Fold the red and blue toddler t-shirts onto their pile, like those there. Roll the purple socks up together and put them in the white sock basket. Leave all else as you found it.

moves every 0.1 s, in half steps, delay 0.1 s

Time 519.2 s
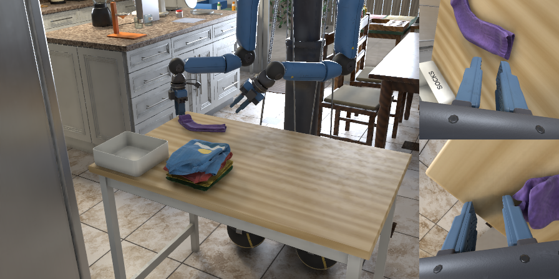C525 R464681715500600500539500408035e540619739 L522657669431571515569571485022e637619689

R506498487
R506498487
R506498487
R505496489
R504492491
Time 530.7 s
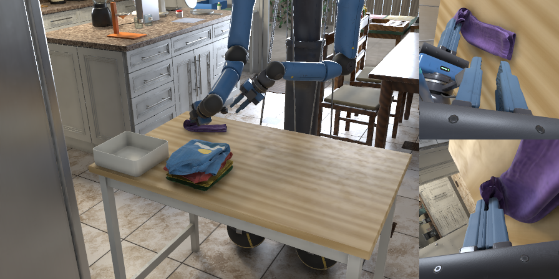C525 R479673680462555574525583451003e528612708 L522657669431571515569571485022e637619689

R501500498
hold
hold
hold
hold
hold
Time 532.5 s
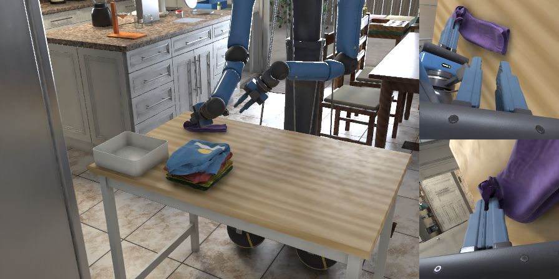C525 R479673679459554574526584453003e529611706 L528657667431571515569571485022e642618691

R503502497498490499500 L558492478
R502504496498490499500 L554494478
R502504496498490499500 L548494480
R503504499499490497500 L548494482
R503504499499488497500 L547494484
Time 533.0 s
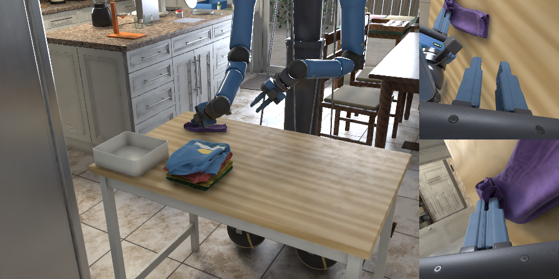C525 R480674678452555568531583454003e531613710 L543654661431571515569571485022e649617698

R503504497498486499500 L544494485
R504502500496488498500 L540496483
R504504500497488497500 L538494484
R503506499499488497500 L537496486
R503504499498488499500 L534496487
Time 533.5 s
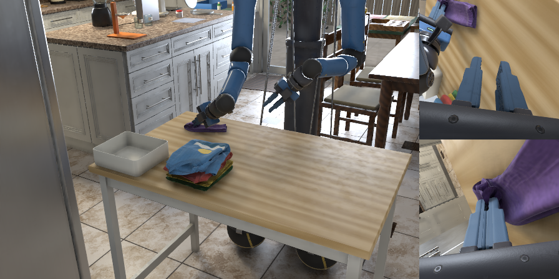C525 R481675678446558561539581456003e534615715 L555653656431571515569571485022e652616705

R503504499496486498500 L534496487
R503506499497488497500 L529496489
R502502501499492497500 L518498495
hold
hold
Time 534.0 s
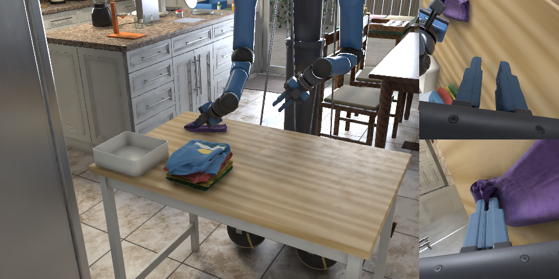C525 R482676678441560554545580459003e536616720 L563652653431571515569571485022e651615709

hold
hold
R500500500
L501500498
hold
hold
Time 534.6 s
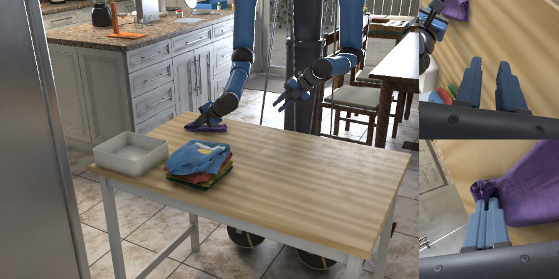C525 R482676678441560554545580459003e536616720 L563652653431571515569571485022e651615709

hold
R499498502500500500510
R497496501500500500508
R497496503
R497496503500500500507
R498496504
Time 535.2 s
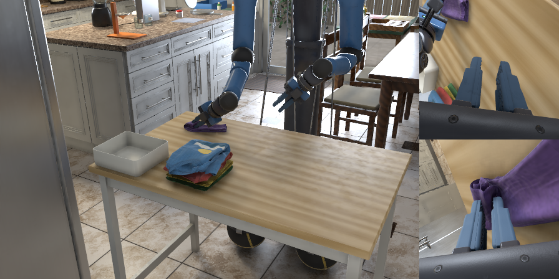C525 R481676678441561554545580459012e536617721 L563652653431571515569571485022e651615709

R497496501502500501510
R497494501
R497494501500500500500
hold
hold
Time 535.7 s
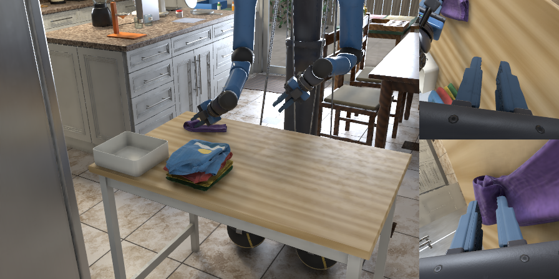C525 R481675679441560554544580460022e536617721 L563652653431571515569571485022e651615709

hold
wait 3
R503500499495500496503
R503498497492500492505
R503498497491500490500
R503500497491500490503
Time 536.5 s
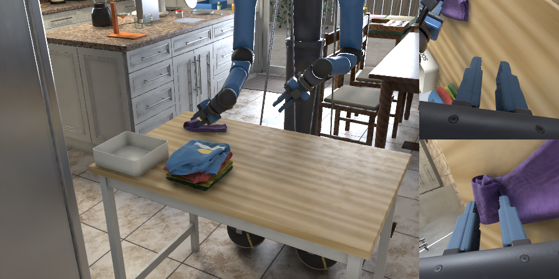C525 R481674678443564552547577456027e536617722 L563652653431571515569571485022e651615709

R505500498490500489500
R503500497491500491500
R501498498495500496500
hold
hold
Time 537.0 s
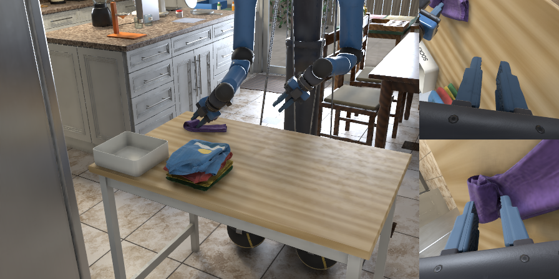C525 R482674677448572547553570451031e536617725 L563652653431571515569571485022e651615709

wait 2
R499500502498500499510
R496498505496502494500
R494494508491502490521
R492492508490502489500
R491494509489504491521
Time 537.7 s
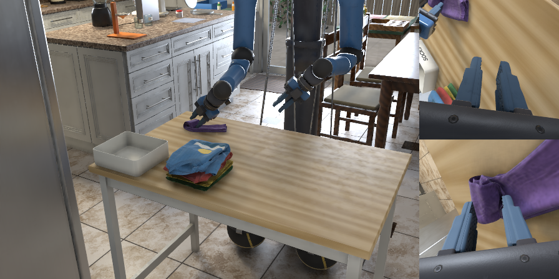C525 R481674679453576544556565448049e536618727 L563652653431571515569571485022e651615709

R492496508490504489500
R495498506490502489500
R493500506485504485500
R495504506480504480505
R495506506479504479500
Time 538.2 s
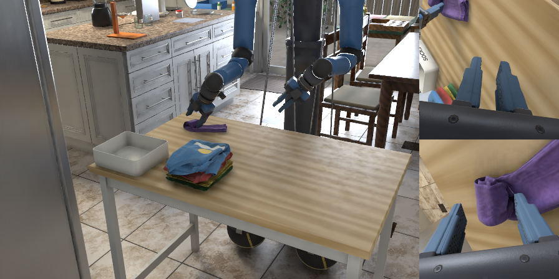C525 R479673680463585537560552440063e536618730 L563652653431571515569571485022e651615709

R497508507479504479500
R496508505479506479500
R498510504479504479500
R499510502480502480500
R499510502481502483503
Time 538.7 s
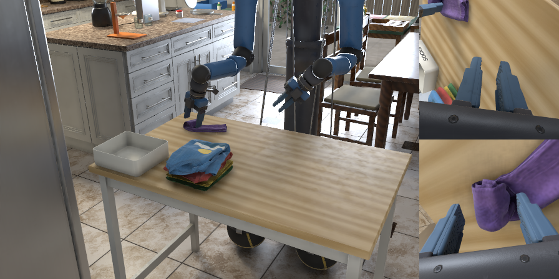C525 R478675682482597519566526429068e537618734 L563652653431571515569571485022e651615709

R499508502482502486500
R499508502483502484500
R500508500481502483500
R500508500482502486500
R500506500491500491500
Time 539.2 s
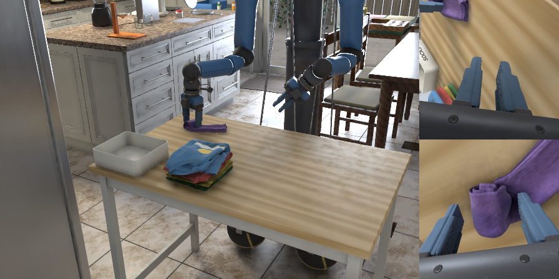C525 R478678682498600502567502425071e537619736 L563652653431571515569571485022e651615709

hold
hold
hold
hold
R502502501498502499500
R502506501498504499497
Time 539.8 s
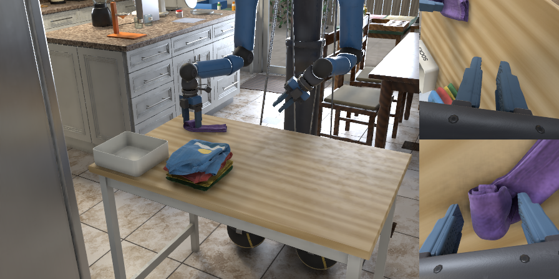C525 R478679682502600497566497425071e537619736 L563652653431571515569571485022e651615709

R502508501499506497500
R502508501
R503504499498502499490
R503500497500502500485
R503500497
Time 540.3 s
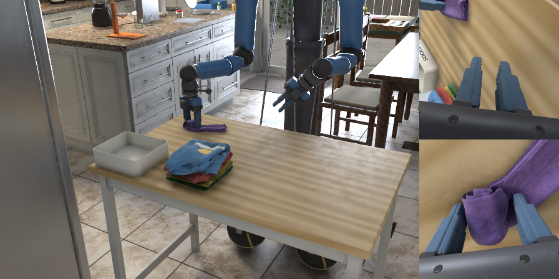C525 R479681682504600496564495423054e537619736 L563652653431571515569571485022e651615709

R504500495500500500490
R504500495500500500490
R504500495500500500497
R503498497503500503500
R502498496508500508495
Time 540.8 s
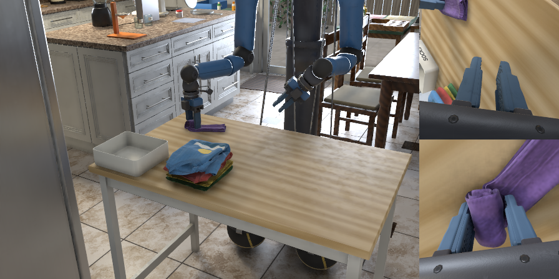C525 R480681681503600497563495423041e537619736 L563652653431571515569571485022e651615709

R504498495509500509500
R504498495509500509496
R504498495509500509500
R504498495510500507496
R503498497511500509500
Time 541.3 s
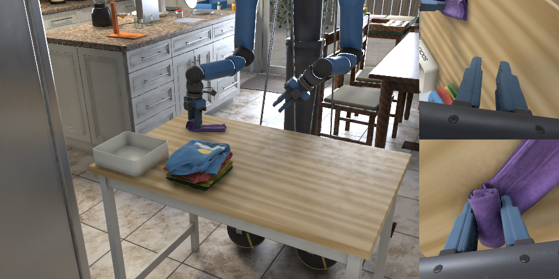C525 R481680680495600505563507423028e537619736 L563652653431571515569571485022e651615709

R502498496515500511496
R502498496515500511500
R503498497514500513495
R503500497516500514500
R503500497515500511500
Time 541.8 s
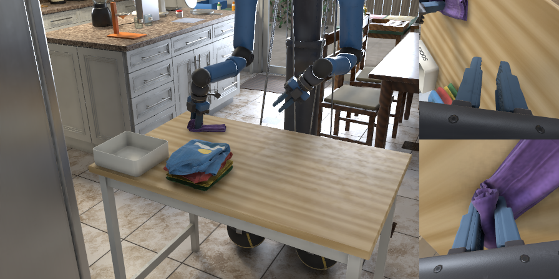C525 R482680679484597519561524425019e537618734 L563652653431571515569571485022e651615709

R502500496508500506500
hold
hold
hold
R502496501505496504497
R502492501509492509505
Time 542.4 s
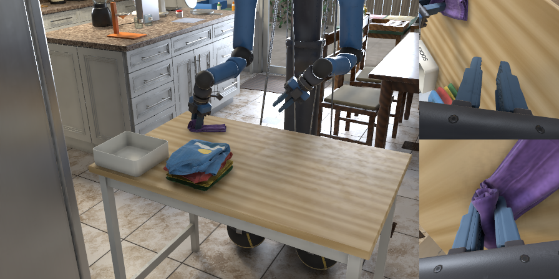C525 R482679678481595524560531426019e536618732 L563652653431571515569571485022e651615709

R502492501509490509500
R502492501509490509500
R502492501512488512510
R502494501513486515500
R502494501512484516500
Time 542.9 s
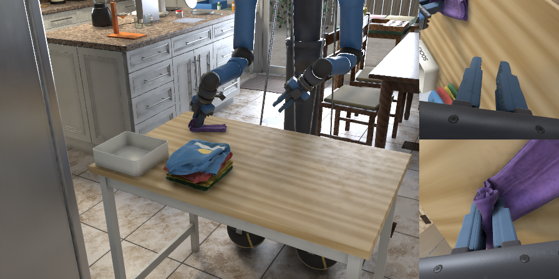C525 R482677678470590530563543436015e537618731 L563652653431571515569571485022e651615709

R502494501512484516490
R503494499512484516490
R503494499512484516500
R502496501513484515500
R502498501513484515500
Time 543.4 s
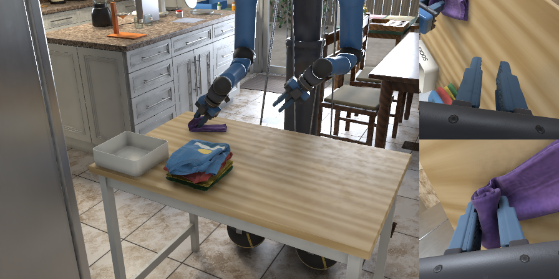C525 R483676678451580535564560452025e538618733 L563652653431571515569571485022e651615709

R502500501511484516500
R504500502508484517500
R504500502506484516500
R503500499507486514500
R503500499509486515500
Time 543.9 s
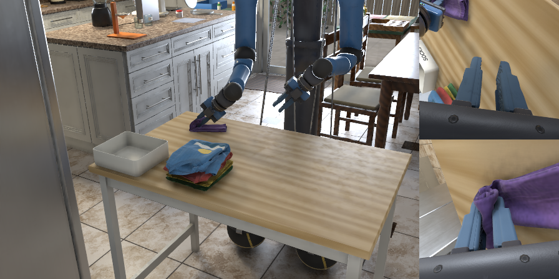C525 R484676678435568533560573468015e540619735 L563652653431571515569571485022e651615709

R504502500508484517500
R504504502506484516500
R504504502507486514500
R502502501505490509500
hold
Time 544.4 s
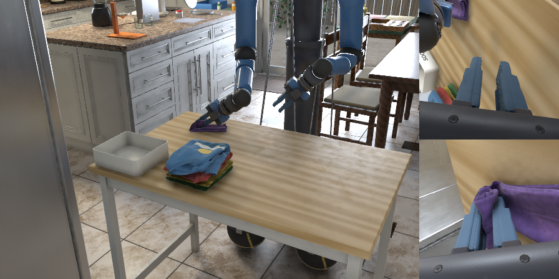C525 R485676678421555528552583481015e540619738 L563652653431571515569571485022e651615709

hold
hold
R497496501500500500506
R495494502500500500513
R495494502
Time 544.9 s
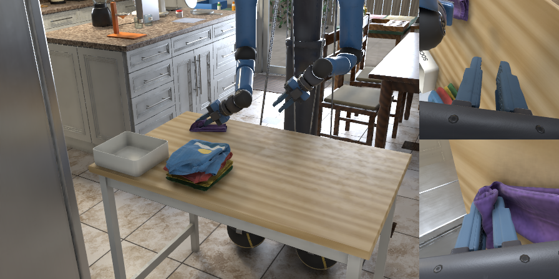C525 R484676679420554526552584483015e540619738 L563652653431571515569571485022e651615709

R497494503500500500519
R499494502
R500494500
R507494499499498497500
R514494498498496495500
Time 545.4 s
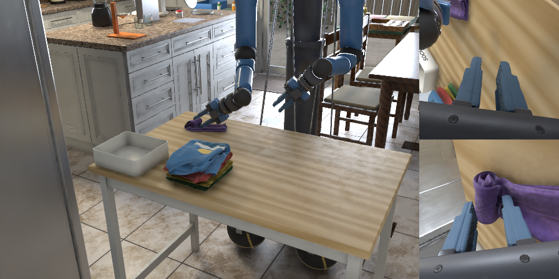C525 R484674679420555526552584483034e541619739 L563652653431571515569571485022e651615709

R522496495
R526496492499496497504
R526496492498494490500
R525496494496494485506
R522496495496496485500
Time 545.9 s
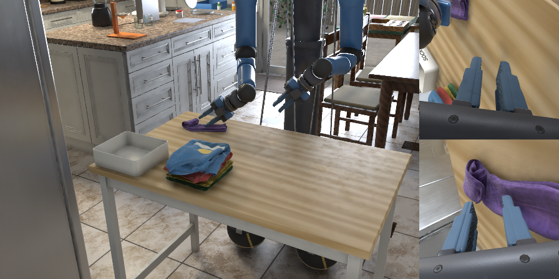C525 R490673677423560521558580484038e541619741 L563652653431571515569571485022e651615709

R520496494498496486500
R512496497497498492500
R504498500
hold
hold
R500500500
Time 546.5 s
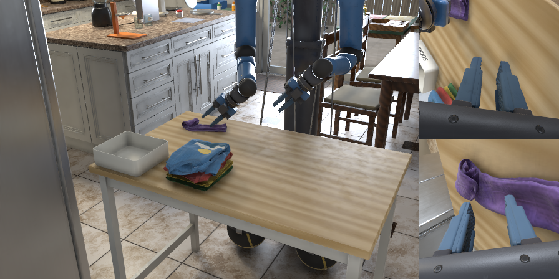C525 R494672676428567518565575483040e541619744 L563652653431571515569571485022e651615709

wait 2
R495492502498506490500
R489484504493514482500
R487482505492516479500
R485484504492516479500
R484486506492516479500
